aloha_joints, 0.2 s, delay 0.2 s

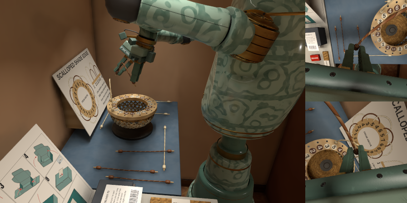R joints 66 25 -72 108 63 -81 9, 510 10 302, 55 42 -72, 81 -8 58, 12. L joints 110 26 -109 120 116 -101 120, 395 115 325, 23 18 -96, -6 -98 -20, 12. Torso joints 449. Base. Camera 92 882 651, 26 -85 -46, -95 -30 3
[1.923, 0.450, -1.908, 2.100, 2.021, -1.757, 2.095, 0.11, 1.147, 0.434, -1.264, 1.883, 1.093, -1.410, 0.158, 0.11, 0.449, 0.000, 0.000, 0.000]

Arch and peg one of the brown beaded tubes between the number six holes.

[1.848, 0.292, -1.956, 1.994, 1.754, -1.743, 2.314, 0.00, 1.088, 0.558, -1.188, 1.828, 1.263, -1.293, 0.149, 0.00, 0.447, 0.000, 0.000, 0.000]
